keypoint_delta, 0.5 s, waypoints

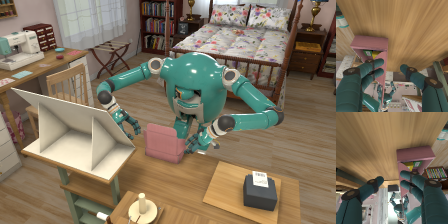R -167 747 1001, 61 73 -31, 45 0 89, 33, tips 0 -26 145, 12 25 146, -12 25 147. L 100 747 897, -63 75 21, -31 0 -95, 33, tips 0 25 145, 12 -24 146, -12 -25 146. Base. Camera 884, 0 52 85, 100 -1 0

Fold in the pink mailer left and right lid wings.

R517490556475497478482499451t500505499i500496500m500495499 L529490557503497461476500449t500496499i500505499m500504499 B500500500
